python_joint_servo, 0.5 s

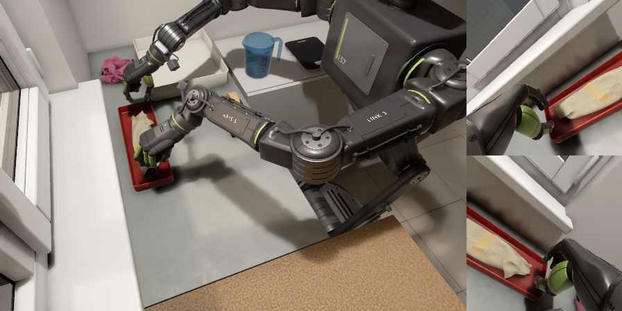R joints 76 51 -83 86 48 -49 49, 642 -293 81, 17 0 -98, 98 0 17, 16, tips 15 25 124, 15 69 125, 6 43 74, -10 40 66, -21 39 59. L joints 83 8 -93 72 38 -66 77, 641 -27 81, 18 -1 -98, -98 0 -18, 28, tips 15 -25 124, 23 -69 125, 6 -68 125, -10 -41 66, -21 -39 60. Torso joints 435. Base. Camera 638 548 743, -23 -60 -77, -94 35 1
right.servo_j([1.328, 0.894, -1.451, 1.497, 0.839, -0.853, 0.847])
right.gripper.move(0.016)
right.move_thumb(0.015, 0.025, 0.124)
right.move_index(0.015, 0.069, 0.125)
right.move_middle(0.006, 0.043, 0.074)
right.move_ring(-0.010, 0.040, 0.066)
right.move_little(-0.021, 0.039, 0.059)
left.servo_j([1.440, 0.141, -1.625, 1.249, 0.667, -1.160, 1.344])
left.gripper.move(0.028)
left.move_thumb(0.015, -0.025, 0.124)
left.move_index(0.023, -0.069, 0.125)
left.move_middle(0.006, -0.068, 0.125)
left.move_ring(-0.010, -0.041, 0.066)
left.move_little(-0.021, -0.039, 0.060)
torso.move(0.435)
base.move(0.000, 0.000, 0.000)

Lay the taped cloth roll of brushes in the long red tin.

right.servo_j([1.388, 1.135, -1.434, 1.870, 0.863, -0.991, 0.926])
right.gripper.move(0.017)
right.move_little(-0.021, 0.040, 0.059)
left.servo_j([1.517, 0.289, -1.594, 1.681, 0.700, -1.414, 1.481])
left.gripper.move(0.029)
left.move_thumb(0.015, -0.025, 0.125)
left.move_index(0.024, -0.068, 0.126)
left.move_middle(0.006, -0.069, 0.125)
left.move_little(-0.021, -0.039, 0.059)
